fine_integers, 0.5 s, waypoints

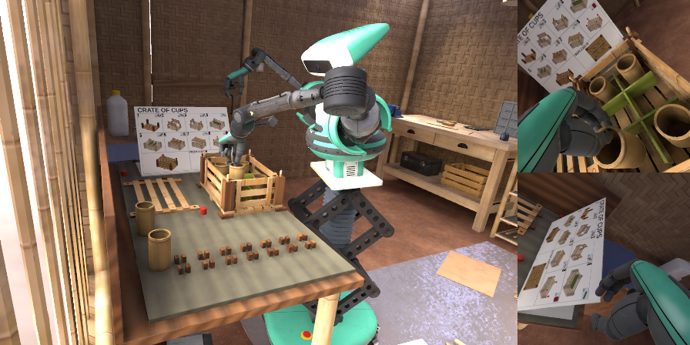R 388 -423 334, 0 0 -100, 100 1 0, 24, tips 15 27 124, 24 67 125, 6 66 126, -10 40 66, -21 39 60. L 411 90 159, 1 0 -100, -28 96 0, 0, tips 16 -44 123, 22 -56 123, 3 -56 126, -10 -40 66, -21 -39 59. Base. Camera 507 1180 512, -15 -93 -32, -99 14 8
38830,-42311,33384,-22147,-22276,-12,2403,1480,2739,12450,2367,6653,12550,597,6631,12554,-994,3978,6640,-2148,3887,5984,41089,9011,15857,-4514,31028,-19,0,1598,-4423,12315,2156,-5615,12272,345,-5556,12592,-1008,-3977,6612,-2108,-3884,5943,0,0,0

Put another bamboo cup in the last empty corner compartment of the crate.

38837,-42308,33380,-22145,-22276,-12,2385,1478,2749,12450,2371,6658,12548,610,6633,12571,-1001,4031,6616,-2102,3959,5989,41069,9116,11323,-4536,31025,-18,0,1714,-5912,11650,2118,-4814,11903,387,-5099,12398,-1017,-3995,6649,-2075,-3885,5946,1,-11,-1
